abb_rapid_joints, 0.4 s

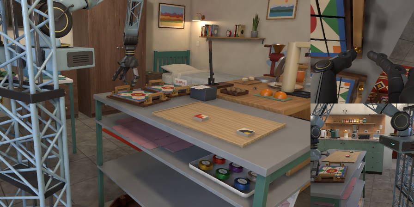R joints 23 52 37 109 -53 37 -31, 681 62 69, 1 0 -100, 18 98 0, 23, tips 0 -24 176, 30 124 158, 0 22 178, -30 124 158. Torso joints 658. Camera -655 -899 373, 84 48 -26, 50 -86 3
MoveAbsJ [22.8,52.1,37.0,109.4,-52.7,36.6,-31.5], vmax, fine, tool0;
g_MoveTo 22.5;
Set_thumb [0.0,-24.1,176.1];
Set_index [30.3,123.6,157.7];
Set_middle [0.0,21.7,177.9];
Set_ring [-30.3,123.6,157.7];
Set_torso [658.1];

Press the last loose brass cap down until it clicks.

MoveAbsJ [21.3,52.7,36.6,108.7,-52.8,36.5,-30.6], vmax, fine, tool0;
g_MoveTo 22.8;
Set_thumb [0.0,-24.3,176.1];
Set_index [30.3,124.5,156.7];
Set_middle [0.0,21.1,178.1];
Set_ring [-30.3,125.0,157.2];
